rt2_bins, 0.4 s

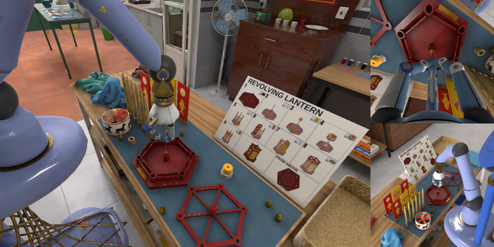R 446 -165 938, 2 2 -100, 6 100 2, 0, tips 0 -9 146, 7 4 146, -7 4 146. Base. Camera 187 -594 1396, 49 61 -62, 80 -60 4

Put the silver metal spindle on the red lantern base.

0 128 128 120 128 128 128 255 128 128 128 128 128 128 128 128 128 128 128 128
